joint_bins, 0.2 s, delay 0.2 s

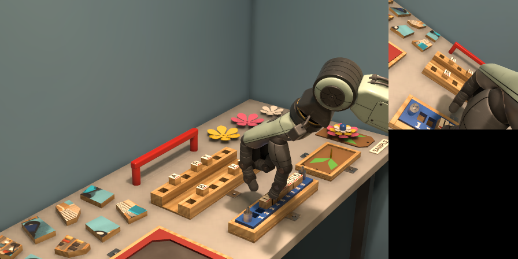R joints -31 -6 115 -13 -75 22, 483 209 68, 0 0 -100, 99 15 0, 12, tips 19 34 148, 21 79 150, 8 52 85, -13 50 76. Torso joints 716. Camera -258 982 670, 71 -57 -41, -63 -77 0

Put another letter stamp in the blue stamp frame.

138 146 108 135 133 117 27 128 128 128 128 128 128 127 128 129 128 128 128 128
